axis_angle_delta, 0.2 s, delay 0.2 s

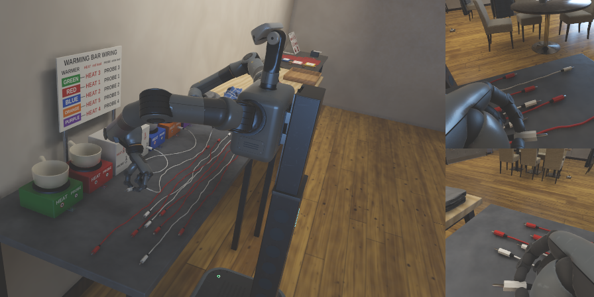R 414 -507 68, 13 -49 -86, -99 -7 -11, 0, tips 15 34 107, 25 54 109, 6 45 64, -14 42 57. L 407 338 83, 12 48 -87, 99 -2 13, 0, tips 16 -35 108, 25 -56 109, 6 -45 64, -14 -42 57. Base. Camera -207 1378 827, 25 -88 -41, -93 -33 13

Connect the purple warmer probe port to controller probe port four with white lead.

right position: 1.1 -2.5 0.4; rotation: 0.01 0.05 1.00 13.7; thumb: 0.3 1.1 -0.6; index: -0.1 -1.1 -0.7; middle: 0.0 0.0 0.1; ring: 0.0 0.0 0.0
left position: 0.8 -8.9 1.1; rotation: -0.12 -0.01 -0.99 16.6; thumb: 0.3 -1.1 -0.6; index: -0.1 1.1 -0.7; middle: 0.0 0.0 -0.1; ring: 0.0 -0.1 0.0
base: 0.0 0.0 0.0
